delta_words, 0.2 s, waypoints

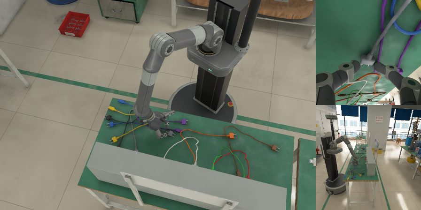R -31 1641 742, 47 88 -9, 23 -3 97, 27, tips 0 -29 175, 30 120 161, 0 22 176, -30 124 158. Base. Camera 2471, -4 87 49, 100 5 0

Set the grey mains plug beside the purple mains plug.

R right 7 down 2 near 4 tipaway 1 tipleft 7 close 8t500502499i500503498m500499500r500499500 B500500500
